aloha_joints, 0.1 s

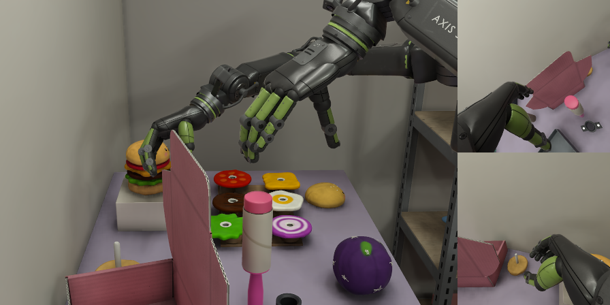R joints 75 54 -77 87 -114 35 -115, 647 -231 184, 24 57 -78, 96 -25 12, 31, tips 15 24 124, 21 70 125, 4 71 125, -12 71 122, -27 73 109. L joints 100 32 -70 97 68 -97 60, 533 113 351, 0 0 -100, -100 0 0, 96, tips 15 12 123, 21 -106 124, 4 -106 125, -13 -107 122, -28 -104 102. Torso joints 411. Base. Camera 793 759 611, -24 -90 -37, -97 26 1
[1.749, 0.558, -1.222, 1.695, 1.189, -1.700, 1.043, 1.00, 0.015, 0.012, 0.123, 0.021, -0.106, 0.124, 0.004, -0.106, 0.125, -0.013, -0.107, 0.122, -0.028, -0.104, 0.102, 1.308, 0.948, -1.352, 1.520, -1.982, 0.604, -2.006, 0.32, 0.015, 0.024, 0.124, 0.021, 0.070, 0.125, 0.004, 0.071, 0.125, -0.012, 0.071, 0.122, -0.027, 0.073, 0.109, 0.411, 0.000, 0.000, 0.000]

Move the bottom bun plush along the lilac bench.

[1.749, 0.559, -1.222, 1.695, 1.189, -1.700, 1.043, 1.00, 0.015, 0.012, 0.123, 0.021, -0.106, 0.124, 0.004, -0.106, 0.125, -0.013, -0.107, 0.122, -0.028, -0.104, 0.102, 1.249, 0.814, -1.352, 1.328, -1.991, 0.484, -2.018, 0.33, 0.015, 0.023, 0.124, 0.021, 0.070, 0.125, 0.004, 0.071, 0.125, -0.012, 0.071, 0.122, -0.027, 0.073, 0.109, 0.411, 0.000, 0.000, 0.000]
